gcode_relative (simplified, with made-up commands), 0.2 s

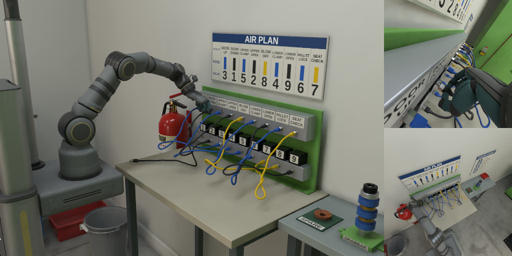R 609 -18 1044, 36 0 -93, 1 -100 0, 2, tips 15 28 90, 16 48 90, 5 38 52. Base. Camera -356 -1190 1426, 58 77 -28, 80 -60 0

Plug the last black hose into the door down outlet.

G91 G1 X2.7 Y-0.2 Z0.9 A0.0 B0.0 C0.0 S0.0
